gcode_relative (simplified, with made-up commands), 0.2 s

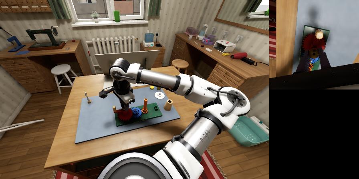R 567 51 113, 0 0 -100, 78 63 0, 25. Base. Head 0 44. Camera 252 0 543, 72 0 -70, 0 -100 0

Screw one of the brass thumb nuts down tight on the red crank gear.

G91 G1 X-0.1 Y-0.3 Z3.7 A0.0 B0.0 C0.0 S1.4
